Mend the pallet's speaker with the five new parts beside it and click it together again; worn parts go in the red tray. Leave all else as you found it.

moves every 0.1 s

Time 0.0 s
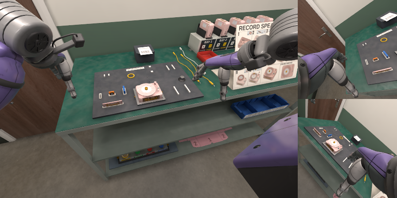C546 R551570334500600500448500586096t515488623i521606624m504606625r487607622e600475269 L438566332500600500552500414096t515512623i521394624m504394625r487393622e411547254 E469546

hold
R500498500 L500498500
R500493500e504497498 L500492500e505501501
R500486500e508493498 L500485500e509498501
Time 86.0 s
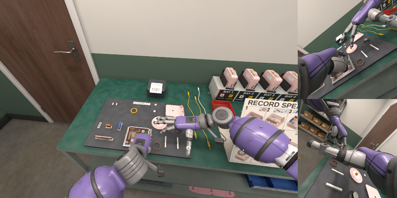C545 R532634328471595506408470526096t620515555i529610622m505653602r482645597e601578261 L496636314501599511485511402000t533422595i529390622m505460564r490463559e433606238 E505545

R503484493494527493500 L478488561497505501500
R501487491494527493500e518484488 L481493562497505501500
R500486490494527493500e509498484 L481493562498505501500
R500487490494527493500e500512482 L480493561498504500500
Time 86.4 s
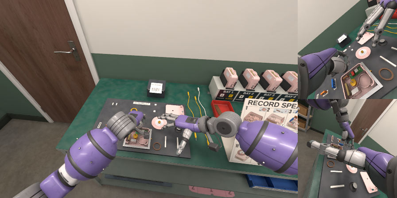C545 R532628325483598507422483560096t620515555i529610622m505653602r482645597e609572255 L488633339501600506478506403000t533422595i529390622m505460564r490463559e430601257 E505545

R501487491494530492500e495518485 L479494564497505500500
R502486492494532491500e491517491 L479493566497505501500
R502485493494532491500e486517499 L481493563498505501500
R503487494495528493500 L484494554498504500500
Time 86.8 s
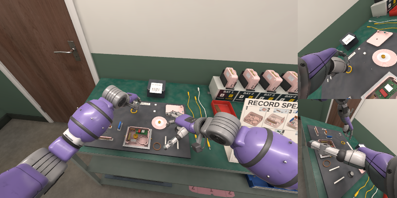C545 R533623321497600502453496588096t620515555i529610622m505653602r482645597e606579251 L480630364500600502472502404000t533422595i529390622m505460564r490463559e431592276 E505545

R502493496496517496500 L487497542498503500500
L491496530500502500500
R500500500 L495499515
R500501499500500499500
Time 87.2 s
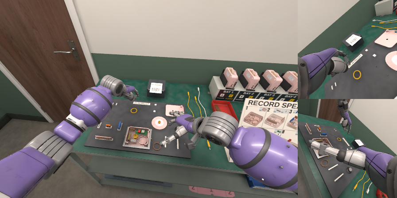C545 R534621320500600500462500593096t620515555i529610622m505653602r482645597e603582252 L476629375500600501469501405000t533422595i529390622m505460564r490463559e434586285 E505545

hold
R499500500500500500500
L500500500
Lt500510511i497500501m500500501
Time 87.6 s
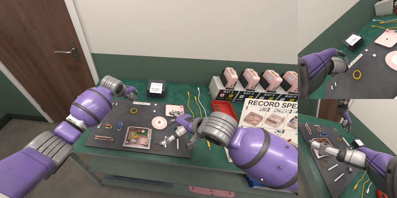C545 R534621320500600500462500593096t620515555i529610622m505653602r482645597e603582252 L476629375500600501469501405000t533422595i529390622m505460564r490463559e434586285 E505545

Lt496535527i492502501m500499504r500499501
Lt489563530i489504502m501498507r500498504
Lt486574516i491504501m501499506r500499504
Lt486555502i494502501m500498505r500499505
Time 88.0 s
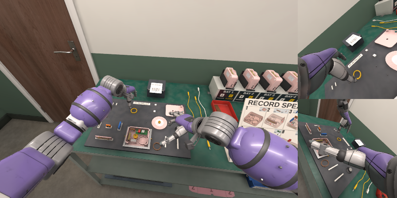C545 R534621320500600500462500593096t620515555i529610622m505653602r482645597e603582252 L476629375500600501469501405052t521493627i517394624m506458571r490461563e434586285 E505545

Lt492530495m500498504r500499504
hold
hold
Rt500499502
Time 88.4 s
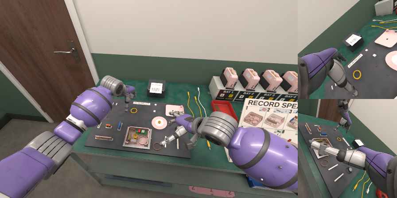C545 R534621320500600500462500593096t620515555i529610622m505653602r482645597e603582252 L476629375500600501469501405070t515511623i515396624m506456574r490460566e434586285 E505545

Rt492491518i497499501m499488511r500497504 Lt500501500
Rt470480543i492498502m499444524r501472518
Rt442476555i489496502m500404501r505421515
Rt417483545i491496501m502413463r507404475
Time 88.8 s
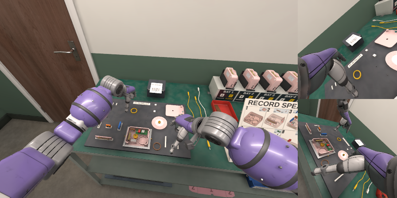C545 R534621320500600500462500593084t575490608i519608623m504570617r486584619e603582252 L476629375500600501469501405071t515512623i515396624m506456574r490460566e434586285 E505545

Rt430493524i494497501m503453450r506434449
hold
hold
Rt493501500r500500495
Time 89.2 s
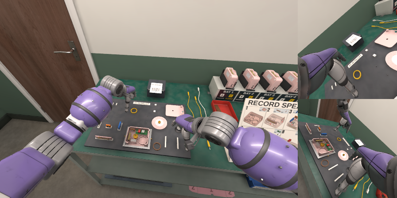C545 R534621320500600500462500593073t519487623i515606624m506544575r490540568e603582252 L476629375500600501469501405071t515512623i515396624m506456574r490460566e434586285 E505545

Rt495504501i500491502 Lt500496501i500504501
Rt497509501i500486501 L500502500t500491501i500509501
Rt499514501i500485501 L500505500t500489501i500512500
Rt500513500i500488500 L500506500499501500500t500489500i500506499
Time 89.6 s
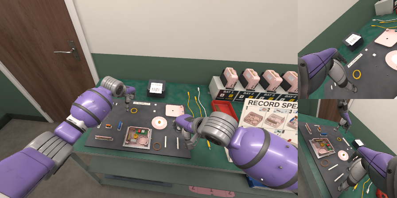C545 R534621320500600500462500593056t515497625i515591625m506544575r490540566e603582252 L476630375500600501469501405057t515503624i515407627m506456574r490460566e434586285 E505545

Rt500511500i500488500 L500506500t500489495i500503497
Rt500512500i500488500 L500506501500500500500t500488488i500506490
Rt500513500i500488500 L500507500t501488483i501511482
Rt500511500i500490500 L500507500t501491487i501510485
